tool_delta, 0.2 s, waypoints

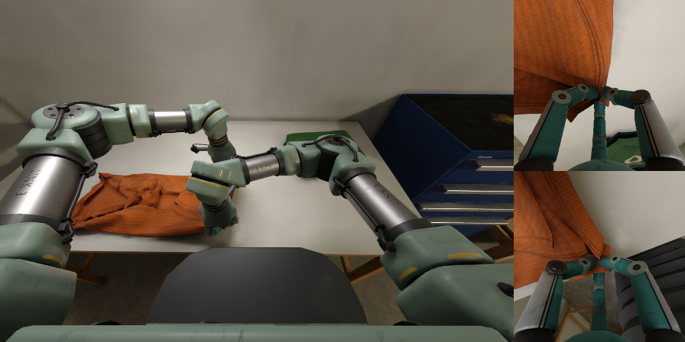R -107 501 231, -7 99 7, 51 10 -86, 6, tips 0 -13 144, 8 4 142, -10 5 143. L -116 501 458, 3 99 10, -50 -7 87, 3, tips 0 10 144, 8 -4 143, -8 -4 143. Base. Head 0 48. Camera 1388, 0 75 67, 100 0 0

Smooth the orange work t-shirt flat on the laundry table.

R499494439498500501499t500517490i480490485m521489485 L494506439494493501505t500484490i480511485m521512484 B500500500 E500500
